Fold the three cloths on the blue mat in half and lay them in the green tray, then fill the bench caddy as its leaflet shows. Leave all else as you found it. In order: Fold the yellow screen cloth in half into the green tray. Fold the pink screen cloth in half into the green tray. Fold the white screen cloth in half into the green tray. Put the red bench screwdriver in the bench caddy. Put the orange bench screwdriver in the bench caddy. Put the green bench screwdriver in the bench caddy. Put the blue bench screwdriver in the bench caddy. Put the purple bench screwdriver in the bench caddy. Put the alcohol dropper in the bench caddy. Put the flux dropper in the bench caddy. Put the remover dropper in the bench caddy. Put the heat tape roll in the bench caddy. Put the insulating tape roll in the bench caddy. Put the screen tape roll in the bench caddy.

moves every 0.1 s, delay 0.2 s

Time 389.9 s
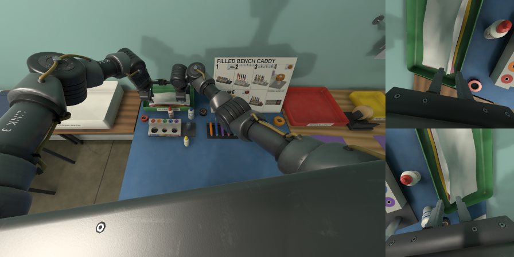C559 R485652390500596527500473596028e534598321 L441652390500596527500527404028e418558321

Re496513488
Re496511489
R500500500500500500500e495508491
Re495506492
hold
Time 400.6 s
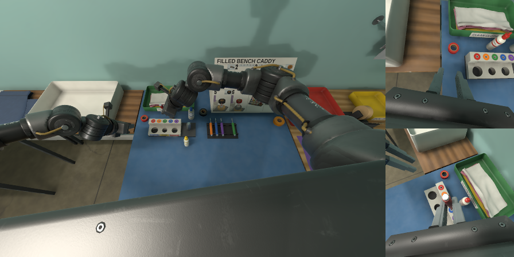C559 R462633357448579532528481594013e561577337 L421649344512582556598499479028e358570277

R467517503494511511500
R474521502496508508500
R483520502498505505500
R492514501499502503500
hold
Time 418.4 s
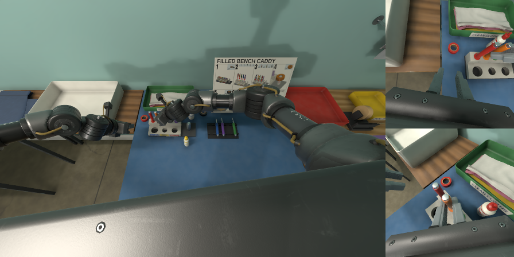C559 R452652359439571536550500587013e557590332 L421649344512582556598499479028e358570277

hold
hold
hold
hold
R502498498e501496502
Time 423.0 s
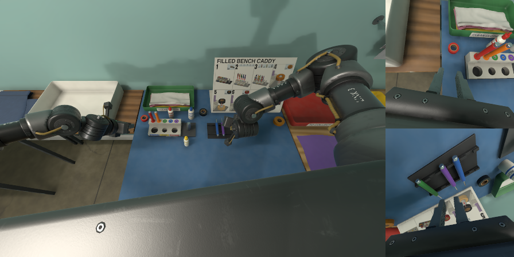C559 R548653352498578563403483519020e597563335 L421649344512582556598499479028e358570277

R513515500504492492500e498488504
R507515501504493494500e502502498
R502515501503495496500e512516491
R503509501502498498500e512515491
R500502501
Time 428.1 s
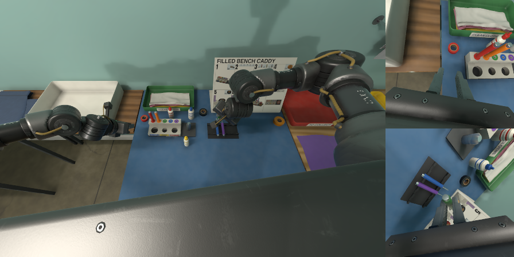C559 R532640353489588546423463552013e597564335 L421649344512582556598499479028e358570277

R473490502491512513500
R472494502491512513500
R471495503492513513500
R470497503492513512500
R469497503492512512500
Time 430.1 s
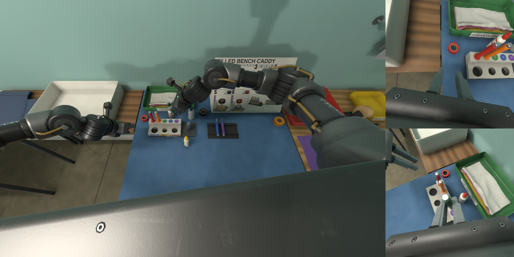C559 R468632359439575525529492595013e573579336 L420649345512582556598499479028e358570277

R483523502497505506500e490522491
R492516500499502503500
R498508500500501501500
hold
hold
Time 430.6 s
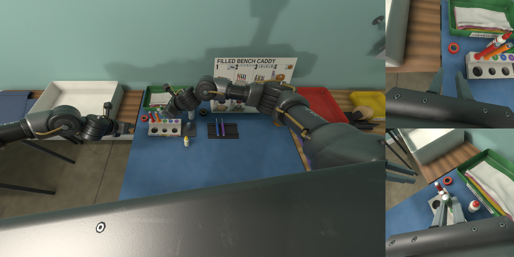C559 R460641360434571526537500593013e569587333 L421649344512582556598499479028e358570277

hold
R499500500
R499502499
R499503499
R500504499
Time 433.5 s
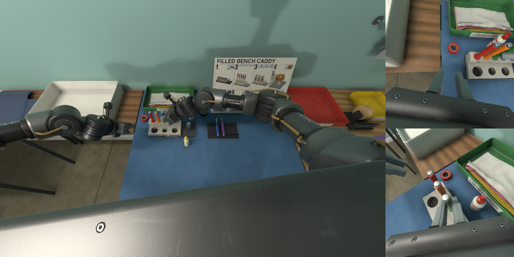C559 R460652359435571526538500593013e567594330 L421649344512582556598499479028e358570277

hold
hold
hold
hold
hold
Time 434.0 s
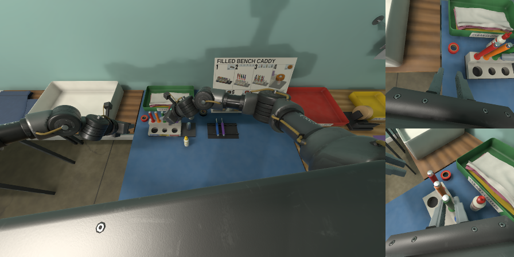C559 R460652359435571526538500593020e567594330 L421649344512582556598499479028e358570277

hold
R503498499
R505495498
R508491497
R510489496
R512488495
R514488494501498499500
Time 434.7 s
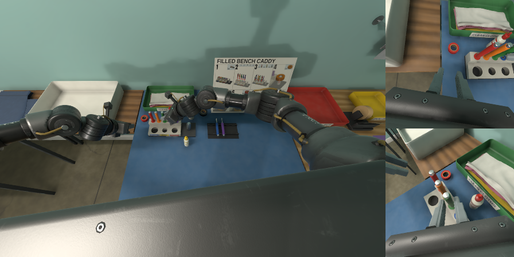C559 R462649358435571527538500593020e569593330 L421649344512582556598499479028e358570277

R517489495503495495500
R520492496506492491500e510480509
R521495497507489489500
R520499496507488488500
R519499497508488488500
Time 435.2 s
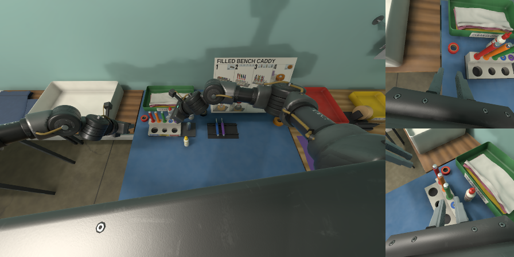C559 R472644356439575525528490596020e576586333 L421649344512582556598499479028e358570277

R519499497508488488500
R520499498508488488500
R519499498508488487500
R519499497508488487500
R519498497508488488500
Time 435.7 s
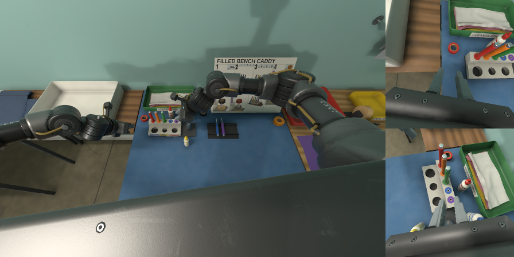C559 R481644355449583525506474596020e577579336 L421649344512582556598499479028e358570277

R520499498508488488500
R520499499508488488500
R520498498508487487500
R519498498508488487500e495483505
R519497498508488487500e495482505
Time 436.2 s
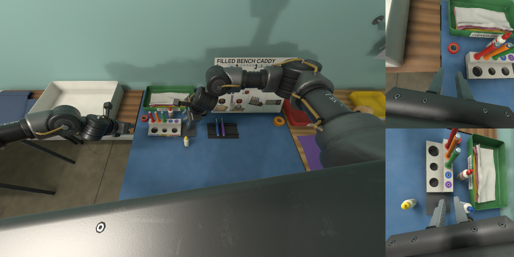C559 R492643354464589528475461589020e577570339 L420649344512582556598499479028e358570277

R519498498508488488500e497484504
R519498498508488488500e497488503
R520499499508488488500e496489502
R520500499508488488500e495491501
R520503499508488487500e495493502
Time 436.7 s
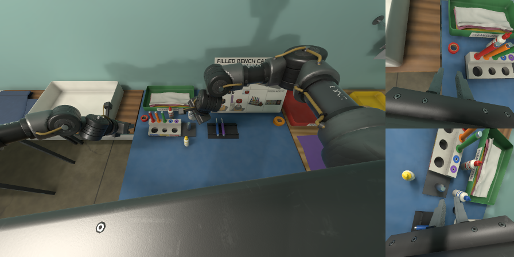C559 R500642353475590535451457576020e576564340 L421649344512582556598499479028e358570277

R520507499508488487500e492491502
R520509499508489488500e492488503
R520510499508488488500e493492502
R520510499508488488500
R520511499508488488500
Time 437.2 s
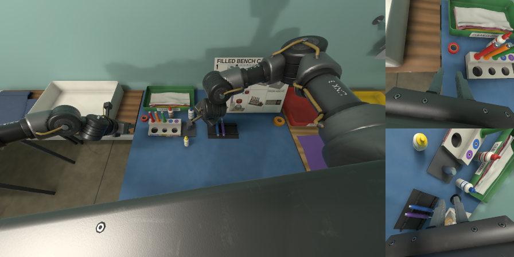C559 R511645353486589544428461557020e574559341 L421649344512582556598499479028e358570277

R520511499508488488500e498511498
R520510500508488488500e499511498
R520510499508488488500e498511498
R520510499508489488500e495509499
R520511499508489488500
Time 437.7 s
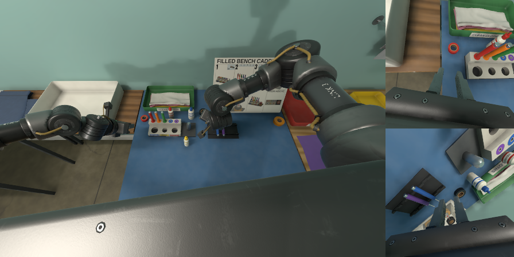C559 R521650353494584554410472534020e573562341 L421649344512582556598499479028e358570277

R519511500508488488500
R519511500508488488500
R518513500508488488500
R515517500508489488500
R509521500506492491500
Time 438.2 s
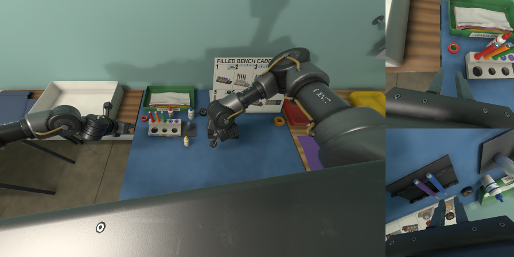C559 R532656352499575566401490509020e571568340 L421649344512582556598499479028e358570277

R504520500504494494500
R502513500502497497500
hold
hold
hold
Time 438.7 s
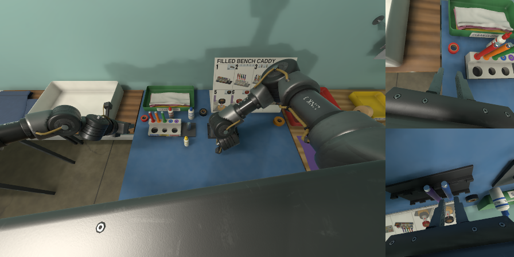C559 R534664352499571571400500499020e569574338 L421649344512582556598499479028e358570277

R501502500e498498500
R501505500
R501508500
R500509500e504505497
R500509500e506507496
R500508500e506506496
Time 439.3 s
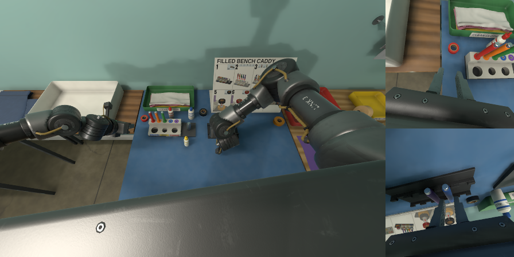C559 R534666352500571571400500499020e569574338 L421649344512582556598499479028e358570277

R500506500e506503498
R500504499e505503497
R500502499
R500501499500500500500
R500500500
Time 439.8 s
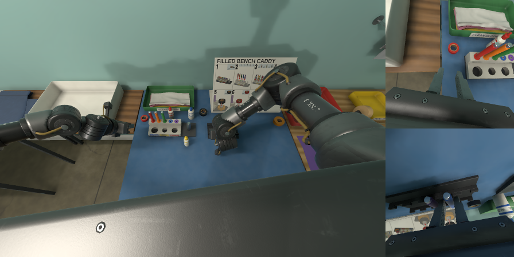C559 R534669352500571571400500500020e572577337 L421649345512582556598499479028e358570277

hold
hold
R500500500500500500480
hold
hold
hold
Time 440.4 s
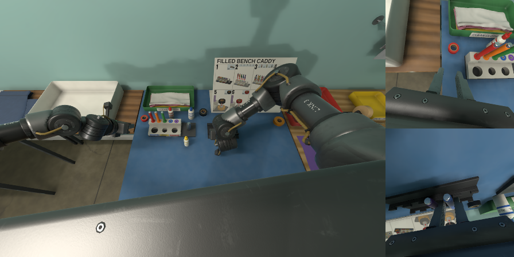C559 R534670352500571571400500500020e572577337 L421649344512582556598499479028e358570277

hold
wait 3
R500497499e506503498
R500493500e511505497
R501489500
R500485500
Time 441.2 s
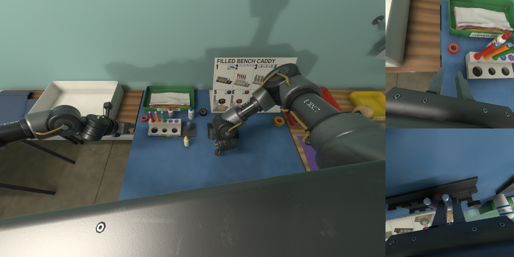C559 R534669352500571571400500500013e574578336 L421649344512582556598499479028e358570277

R499481499500500501500e496499500
R498478500500501501500e467475512
R495475502498504503500e460460515
R492475503495508506500e474458511
R489479501493511509500e488464508
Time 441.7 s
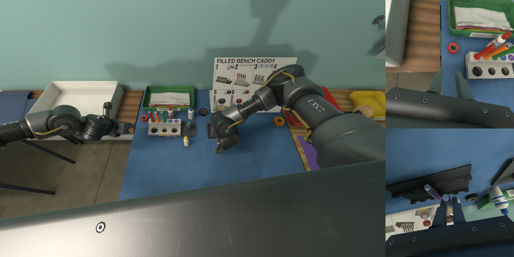C559 R534661352498571570400498499013e571575338 L420649344512582556598500479028e357570277

R487483501492512512500e496466505
R485485500491512513500e504471503
R484485500491512513500e511477502
R483484500491512512500e513484501
R484484501491512512500e514485500
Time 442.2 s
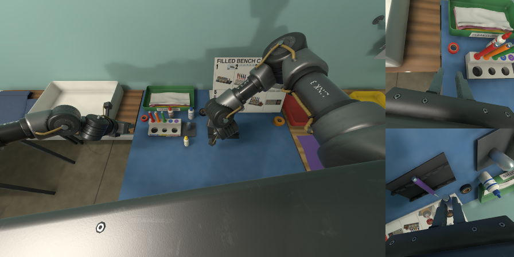C559 R527650352498580561404482521013e566555342 L420649344512582556598500479028e358570277

R485485500491512512500
R485485501492512513500
R484485500492512513500
R484485500492512512500
R484485501491512512500
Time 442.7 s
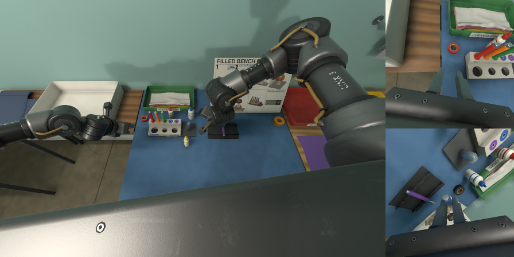C559 R520643353492586550415468542013e571550342 L421649344512582556598499479028e358570277

R483486501491512512500e513500499
R483488501492512512500
R483492501492512513500
R482494502492512513500
R481497502491512513500
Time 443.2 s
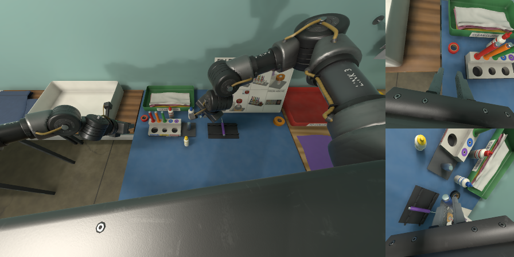C559 R511636353483591539434460564013e576547342 L421649344512582556598499479028e358570277

R480498502491512512500
R480497503491512512500
R480497503492512513500
R481497503492512513500
R481497503492512513500
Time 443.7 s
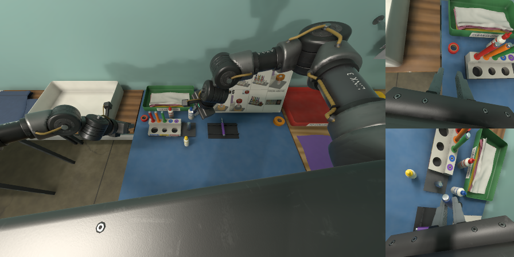C559 R501634354471591530460460582013e580551341 L421649344512582556598499479028e358570277

R481497503492512512500
R480497503492512512500
R480497502491512512500
R481496503491512513500e503510498
R481496503492512513500
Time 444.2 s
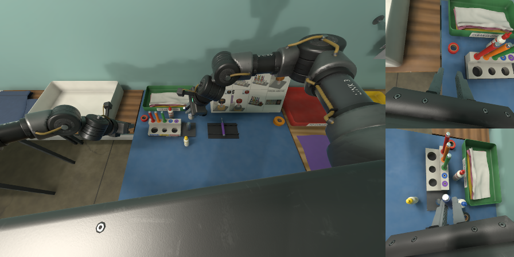C559 R491633356457587524487467594013e581557340 L420649344512582556598499479028e358570277

R481496504492512512500
R480497503492512512500
R479499504492512512500
R478503504492512512500
R476511503493511512500
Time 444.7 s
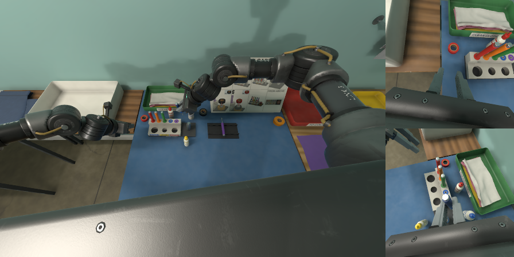C559 R481631357444580522513482597013e581564339 L420649344512582556598499479028e358570277

R474519503493510511500
R479523502495507507500
R487521502498504504500
R495513501500502502500
R499505500
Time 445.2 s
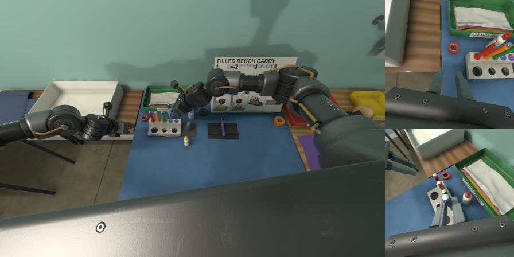C559 R469638359434572523533499595013e577577336 L420649344512582556598499479028e358570277

hold
hold
hold
R500501499
R500502499
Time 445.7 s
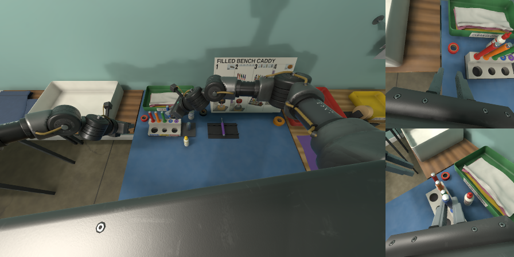C559 R468641359433570525534500594013e576580335 L420649345512582556598499479028e358570277

R500503499
R500503500
R500504500
R500505500
R500505499e499499500
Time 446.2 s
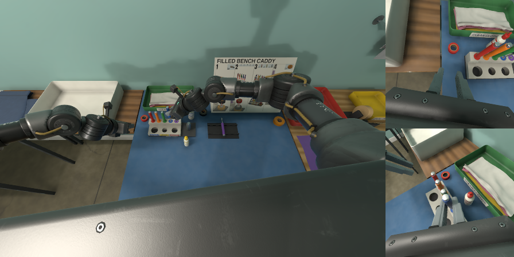C559 R468642359433570525534500594013e576581335 L421649344512582556598499479028e358570277

R500504499e499499500
R500502500
hold
hold
R500500500
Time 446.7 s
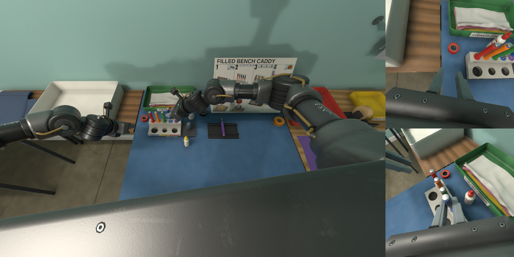C559 R468645359433571524534500594013e576582335 L421649345512582556598499479028e358570277

hold
R500503500
R500507500
R500511500
R500513499
R500512499
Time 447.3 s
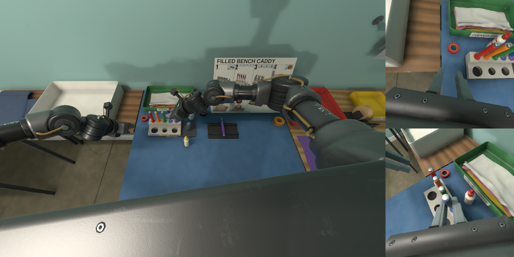C559 R468646359433571525534500594013e575583335 L421649344512582556598499479028e358570277

R501510500
R501506500
R500505499
hold
R500501500
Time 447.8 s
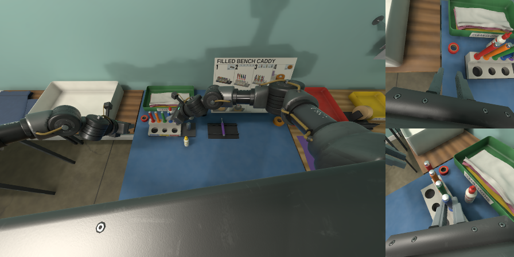C559 R468651359433570525534500594013e575586333 L421649344512582556598499479028e358570277

hold
hold
R501500500500500500510
R501500500500500500507
hold
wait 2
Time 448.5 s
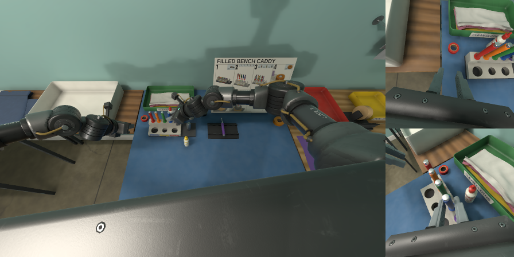C559 R468652359433570524534500594020e575587333 L421649344512582556598499479028e358570277

hold
hold
hold
hold
R502498499
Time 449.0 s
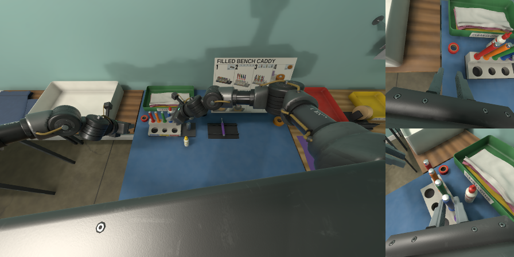C559 R468652359433570524534500594020e575587333 L421649344512582556598499479028e358570277

R504495498
R507491497
R510489496
R513488496
R514488496501498498500
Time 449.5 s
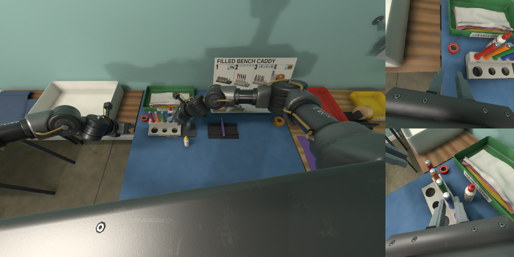C559 R470650358433571525534500594020e577586333 L421649344512582556598499479028e358570277

R517489495503495495500
R519491496505492492500e509478507
R520495496507490489500
R520498497508488488500
R519499497508488488500
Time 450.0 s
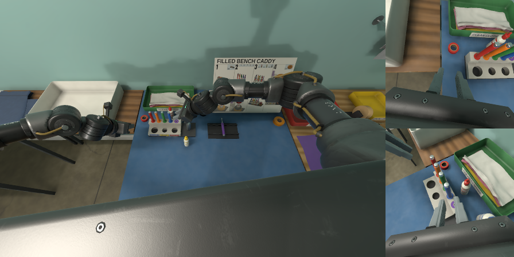C559 R479644356437574523526492596020e583579335 L421649344512582556598499479028e358570277

R519499497508488488500
R519499497508488488500
R520499498508488488500
R519498498508488488500
R520498498508488488500
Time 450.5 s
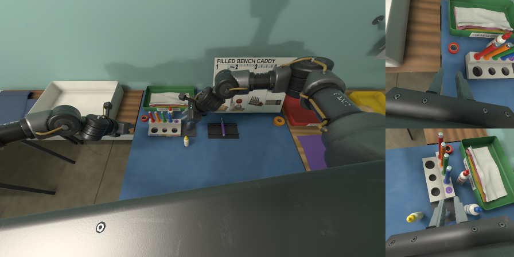C559 R488644355449583523502475597020e584570337 L421649344512582556598499479028e358570277

R519498498508488488500
R520499498508488488500
R519498498508488487500
R520498498508489487500e494483504
R519498498508488488500e495484503
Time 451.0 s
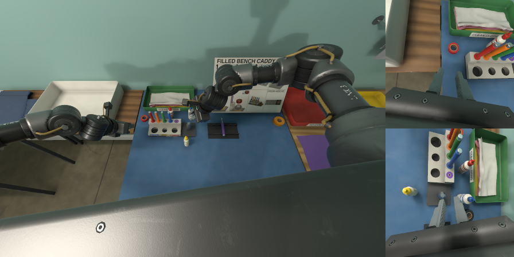C559 R500643354463589527473462589020e584561339 L421649344512582556598499479028e358570277

R519498498508488488500e495487502
R519497499509488488500e496486503
R520498499508489488500
R520501499508488488500
R520503499508488488500
